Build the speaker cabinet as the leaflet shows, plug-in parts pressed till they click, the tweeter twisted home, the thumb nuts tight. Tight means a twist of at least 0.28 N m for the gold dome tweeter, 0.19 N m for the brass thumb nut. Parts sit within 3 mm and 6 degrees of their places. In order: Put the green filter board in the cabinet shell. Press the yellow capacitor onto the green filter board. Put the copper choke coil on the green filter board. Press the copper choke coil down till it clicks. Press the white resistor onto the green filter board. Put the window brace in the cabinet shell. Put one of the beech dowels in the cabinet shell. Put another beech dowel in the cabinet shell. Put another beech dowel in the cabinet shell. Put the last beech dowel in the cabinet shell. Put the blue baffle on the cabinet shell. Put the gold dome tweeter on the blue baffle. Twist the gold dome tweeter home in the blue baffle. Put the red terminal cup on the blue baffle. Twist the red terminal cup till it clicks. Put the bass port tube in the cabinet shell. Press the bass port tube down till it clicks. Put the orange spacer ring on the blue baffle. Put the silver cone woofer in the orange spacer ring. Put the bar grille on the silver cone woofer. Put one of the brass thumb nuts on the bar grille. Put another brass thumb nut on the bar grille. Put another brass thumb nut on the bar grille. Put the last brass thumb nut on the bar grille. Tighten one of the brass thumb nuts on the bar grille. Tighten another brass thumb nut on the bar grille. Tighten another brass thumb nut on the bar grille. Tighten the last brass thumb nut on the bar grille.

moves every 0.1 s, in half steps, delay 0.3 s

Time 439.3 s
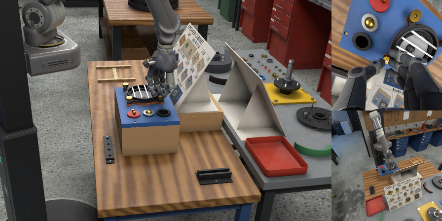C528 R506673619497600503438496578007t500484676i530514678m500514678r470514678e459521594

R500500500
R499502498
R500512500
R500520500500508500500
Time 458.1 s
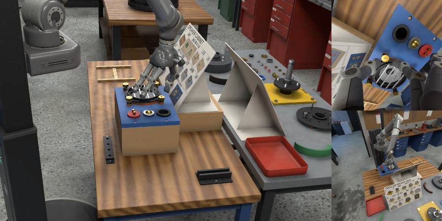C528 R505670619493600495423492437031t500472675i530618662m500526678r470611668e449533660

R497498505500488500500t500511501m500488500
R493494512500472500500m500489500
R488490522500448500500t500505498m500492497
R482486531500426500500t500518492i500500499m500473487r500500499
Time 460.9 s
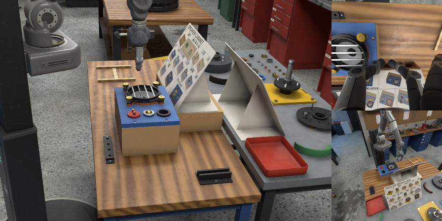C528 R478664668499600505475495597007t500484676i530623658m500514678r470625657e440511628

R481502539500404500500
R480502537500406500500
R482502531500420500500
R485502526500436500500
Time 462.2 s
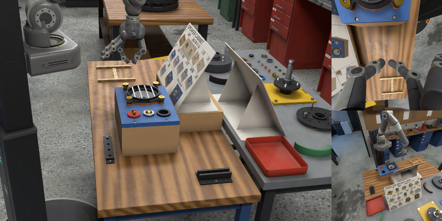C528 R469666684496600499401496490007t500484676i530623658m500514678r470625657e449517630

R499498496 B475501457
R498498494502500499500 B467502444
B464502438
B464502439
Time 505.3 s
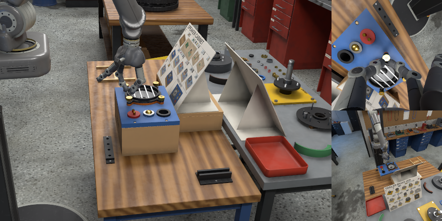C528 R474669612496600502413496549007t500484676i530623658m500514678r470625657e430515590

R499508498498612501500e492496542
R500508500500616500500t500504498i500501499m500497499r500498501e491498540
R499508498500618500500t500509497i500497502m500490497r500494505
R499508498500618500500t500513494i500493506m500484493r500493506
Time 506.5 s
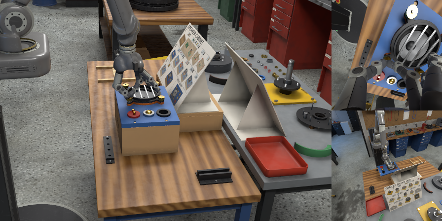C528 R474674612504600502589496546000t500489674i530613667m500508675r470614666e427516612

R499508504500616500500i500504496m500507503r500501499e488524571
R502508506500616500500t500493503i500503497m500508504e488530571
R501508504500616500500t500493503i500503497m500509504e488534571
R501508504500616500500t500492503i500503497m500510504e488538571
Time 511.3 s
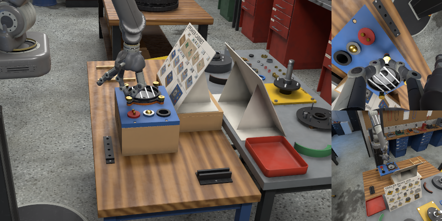C528 R474672612497600502413496549008t500483676i530624657m500514678r470625657e433516591

R502510499500612500500e493500540
R502508499500616500500
R501508498500618500500m500502502
R501508498500618500500m500502503
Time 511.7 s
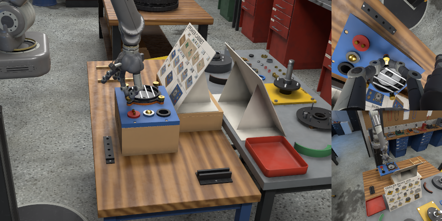C528 R474674613497600504437495577007t500483676i530624657m500513677r470625657e433517594

R499508498498616501500
R499508498498616501500
R500510500498616501500m500503503
R499510498498618501500
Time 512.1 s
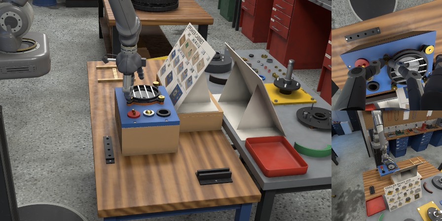C528 R474674613501600505520495598006t500483676i530624657m500513677r470625657e430516602

R498510499498616501500e491512566
R498510499501616502500m500505503e492516569
R498510499501616502500e492520569
R498512501499618502500m500506503e490524570
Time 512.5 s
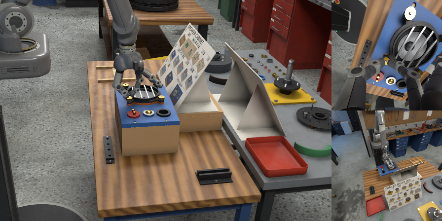C528 R474673613504600503583495555005t500483676i530624657m500512677r470625657e427516612

R496512501499616502500e490528572
R496512501499616502500m500507503
R498512501501618502500
R499512502501616502500
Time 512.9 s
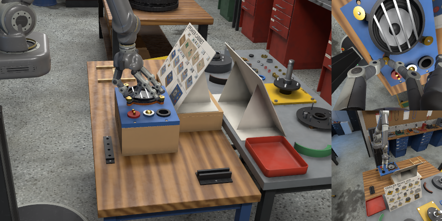C528 R474673612504600499591495459005t500483676i530624657m500512677r470625657e423519626

R500512500501616502500m500507504
R501512502501616502500
R501512502500616500500
R501512502500616500500
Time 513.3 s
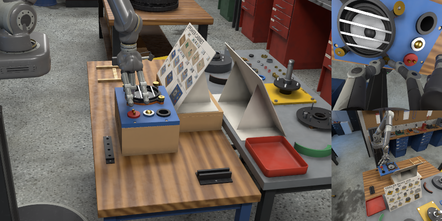C528 R474673612502600496526496403006t500483676i530624657m500513677r470625657e420525641

R501512502500616500500m500508504e498558555
R501512502502618499500e499560552
R500512500502618499500
R500510500502608499500
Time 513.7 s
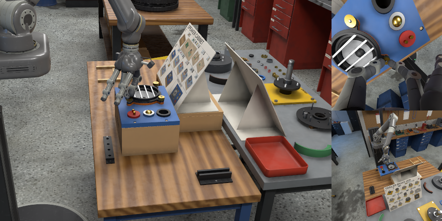C528 R474673612498600496441495419006t500483676i530624657m500513677r470625657e417535655

R501502502502560499500
R501494502500504500500m500509504
R500494500500448500500m500505502
R500496500502406499500m500496498
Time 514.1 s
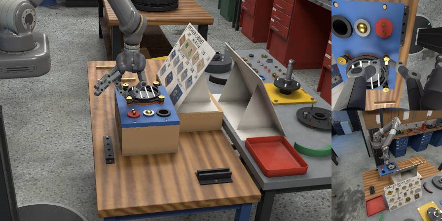C528 R474673612496600499402495483006t500483676i530624657m500513677r470625657e416546665

R500498500500388500500m500494497
R501500502499386498500
R499500502500386500500m500497499
R498498501500386500500
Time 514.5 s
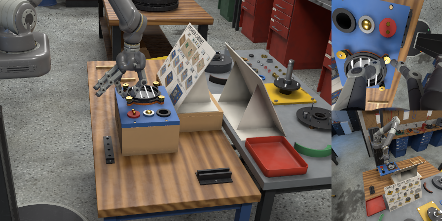C528 R474672613496600499404495472014t500483676i530624657m500521681r470625657e417541661

R500500500500386500500
R498500499500386500500
R498500501500386500500
R500498500502388499500
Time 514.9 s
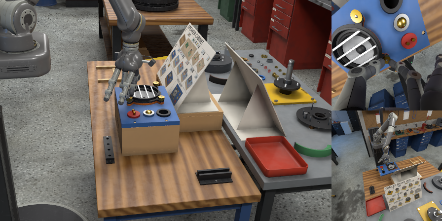C528 R474672613499600496472495404008t500483676i530624657m500515678r470625657e418530650

R499500498500388500500
R499500498500388500500
R500500500500386500500
R499498498500386500500e514484442
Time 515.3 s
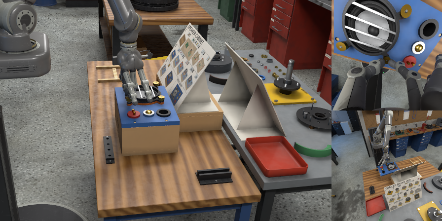C528 R474672613503600496556496417008t500483676i530624657m500514678r470625657e421521635

R499500498500388500500
R499500498500388500500
R501500498501388502500
R501500498501388502500
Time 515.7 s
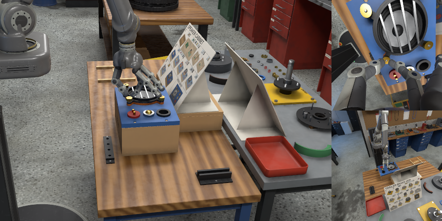C528 R474673613505600499598495481008t500483676i530624657m500514678r470625657e424516621

R502500499500386500500
R500500500500386500500
R500500500500388500500e511502461
R502500499500388500500
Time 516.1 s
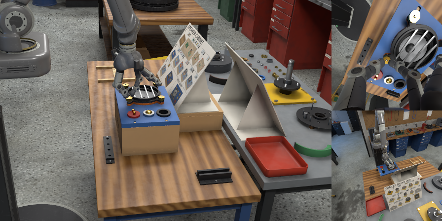C528 R474673612503600503570496571008t500483676i530624657m500514678r470625657e427515609

R502500499501388502500
R502500499501388502500
R500500500500388500500e510506472
R500500500500394500500
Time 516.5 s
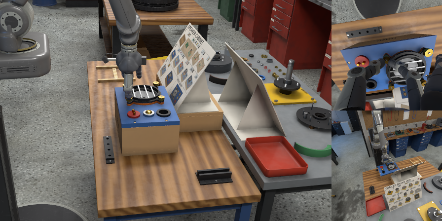C528 R474673612500600504489496599008t500483676i530624657m500514678r470625657e430515600

R500500500500436500500
R500500500500480500500
hold
hold
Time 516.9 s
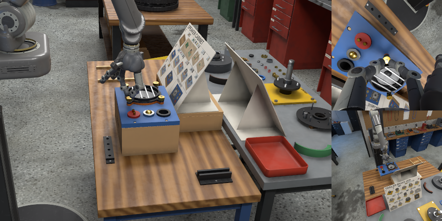C528 R474672612496600502418496557008t500483676i530624657m500514678r470625657e432516593

R500510500
R500516500500510500500
R500512500500550500500
R500506500500594500500
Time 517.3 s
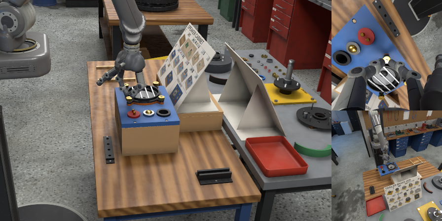C528 R474673613496600502413496549008t500483676i530624657m500514678r470625657e433517592

R500506500500612500500e494498535
R500506500500616500500
R500506500500618500500
R499506498500618500500
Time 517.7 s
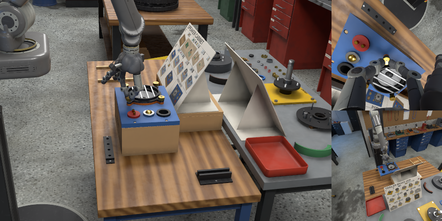C528 R474674612497600503429496570007t500483676i530624657m500514678r470625657e433517595

R500506500500616500500t500501500
R500506500500616500500
R500506500498616501500e489504560
R500506500498618501500
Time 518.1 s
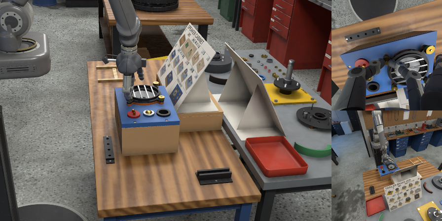C528 R474674612501600505520495598007t500483676i530624657m500514678r470625657e431516602

R500506500498618501500
R498506501500616500500
R498508501500616500500
R498508501500616500500m500501501e485524574
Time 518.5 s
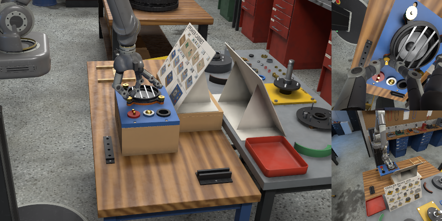C528 R474674613504600502589496546007t500484676i530624657m500514678r470625657e428516614

R501508502498616501500e484528578
R501508502499616502500e487532575
R500508500501618502500e489536574
R500508500500618500500
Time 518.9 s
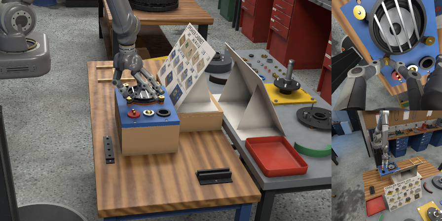C528 R474674612504600499591496460007t500484676i530624657m500514678r470625657e424519627

R500508500498616501500
R500508500500616500500
R500508500500616500500
R500508500501616502500m500501502
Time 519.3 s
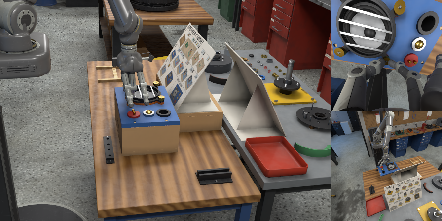C528 R474674612501600496526496403007t500484676i530624657m500514678r470625657e420526643

R501508502501616502500
R500508500500618500500
R500508500500616500500
R500508500500606500500
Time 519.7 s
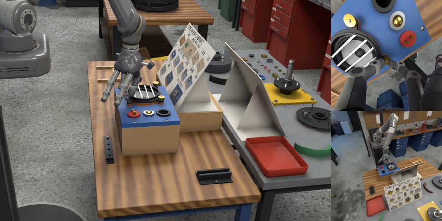C528 R474674612497600496441496419007t500484676i530624657m500514678r470625657e418536655

R502500501500562500500m500502501
R501492502500506500500
R500492500500446500500
R500494500500404500500m500500499
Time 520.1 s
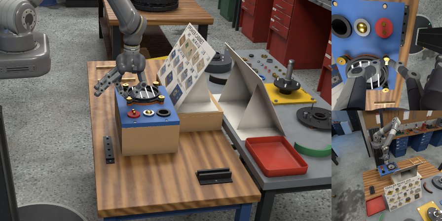C528 R474674612496600499400495492006t500484676i530624657m500513678r470625657e417546665

R500498500500388500500
R501500502502386499500m500499499e504452457
R498500501502386499500
R498498501500388500500
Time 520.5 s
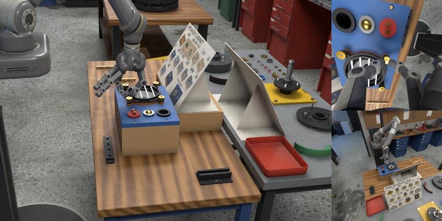C528 R474673612496600498408495461007t500484676i530624657m500515679r470625657e416541661

R498498501500388500500
R498500501500386500500
R499500498499386498500
R499500498500386500500
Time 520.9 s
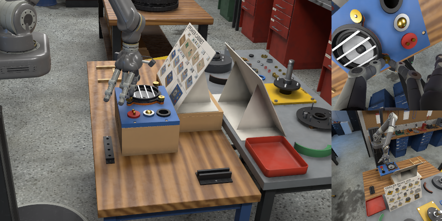C528 R474673613499600496471496404007t500484676i530624657m500514678r470625657e418531650

R498500499500386500500
R500500500500388500500
R500498500500388500500
R499498498500386500500
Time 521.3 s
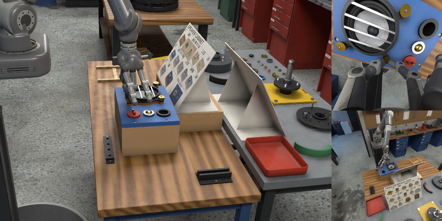C528 R474673613502600496556495417007t500484676i530624657m500514678r470625657e420522636

R499500498500388500500
R499500498501388502500e517492447
R501500498501386502500
R502500499500386500500
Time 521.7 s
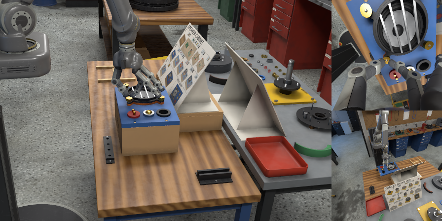C528 R474673613505600499600495491007t500484676i530624657m500514678r470625657e424517622

R501500498500388500500
R501500498500388500500
R502500499501388502500
R500500500501388502500e512504465
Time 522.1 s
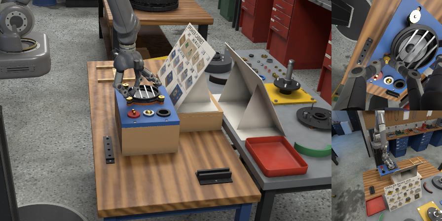C528 R474673613503600502570496572007t500484676i530624657m500514678r470625657e427515610

R500500500500386500500
R501500502500386500500
R500500500500388500500
R502500499500396500500
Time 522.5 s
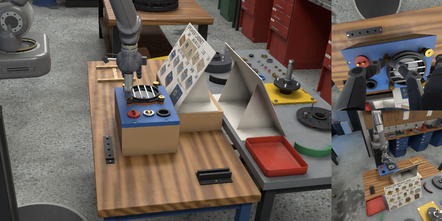C528 R474673612499600504489496599007t500484676i530624657m500514678r470625657e430515600

R500500500500436500500
R501500502500480500500
hold
hold
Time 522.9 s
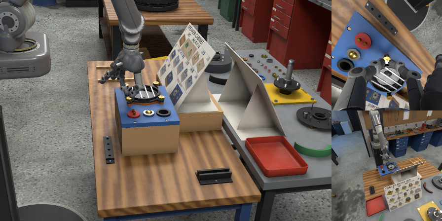C528 R474673612497600502418496557007t500484676i530624657m500514678r470625657e432516593

R499510498
R499516498500508500500
R500512500500550500500
R500510500500594500500e499500530
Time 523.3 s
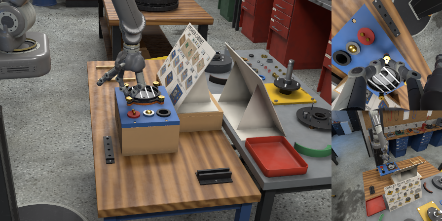C528 R474673613496600502413496549007t500484676i530624657m500514678r470625657e433517592

R502508499500614500500e495498537
R502508499500616500500t500499500m500501502e493498538
R501508498500616500500e491500540
R499508498500618500500m500502503e492500542
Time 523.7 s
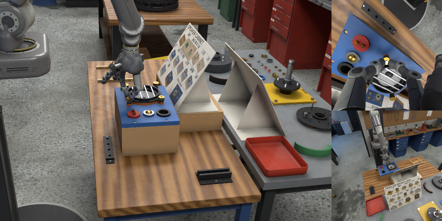C528 R474674612497600503429496570006t500484676i530624657m500513677r470625657e433517595

R500508500498618501500
R499508498498616501500m500503503
R499510498498616501500
R498510499498618501500m500504503
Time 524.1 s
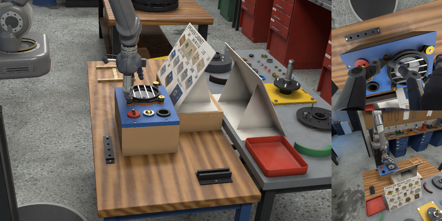C528 R474674613501600505520495598006t500484676i530624657m500513677r470625657e430516603

R498510499498618501500m500505503
R498510499498616501500
R498510499501616502500
R498510501501616502500m500506503e489526574
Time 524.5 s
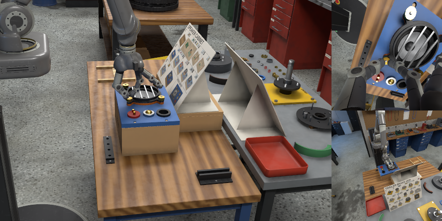C528 R474674613504600503583495555005t500483676i530624657m500512677r470625657e427516614

R498510501499616502500
R499512502499616502500m500507503
R498512501501618502500m500507504
R498512501501618502500
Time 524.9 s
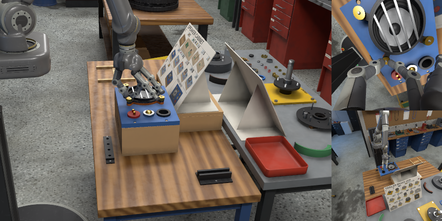C528 R474674612504600499591495460006t500483676i530624657m500512677r470625657e424519627

R498512501501616502500m500507504
R499512502501616502500
R501512502501616502500m500508504
R501512502500618500500m500508504
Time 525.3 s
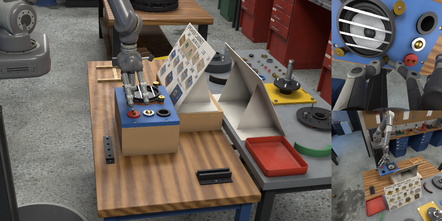C528 R474674612501600496526496403006t500483676i530624657m500512677r470625657e420526643

R501512502500618500500e497560557
R501512502502616499500m500509504e499562551
R500512500502616499500
R500510500502608499500
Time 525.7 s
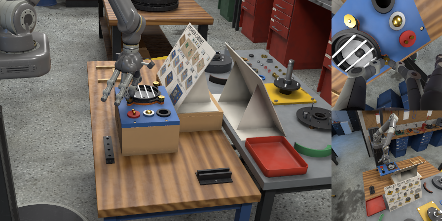C528 R474674612498600496441495419006t500483676i530624657m500513677r470625657e417536656

R501502502500562500500
R501494502500504500500m500509504
R498494501502446499500m500505502
R498496501502406499500m500496498
